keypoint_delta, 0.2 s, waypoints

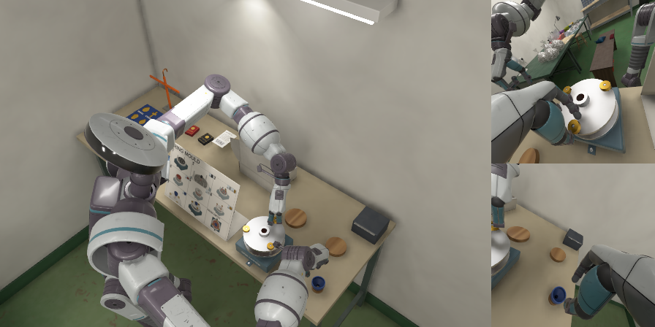R 191 1457 838, 0 100 0, 78 0 63, 22, tips 21 29 153, 22 88 155, 9 54 93. L 65 1503 1104, 0 100 1, 11 -1 99, 6, tips 4 -40 154, 39 -77 155, 9 -55 88. Base. Camera 2440, -3 72 69, 100 4 0

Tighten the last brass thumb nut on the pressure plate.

R500500500t500500500i500499500m500500500 L500500500501500511499500489t516508500i485493500m500500499 B500500500
